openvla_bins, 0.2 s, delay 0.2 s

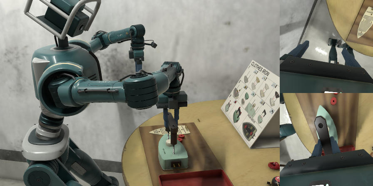R 117 114 1204, 3 94 35, 99 -6 9, 27. L -6 -102 1602, 3 94 35, 10 35 -93, 110. Base. Camera 1467, -4 -94 -35

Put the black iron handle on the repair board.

128 115 123 128 128 128 2 128 128 128 128 128 128 255 128 128 128
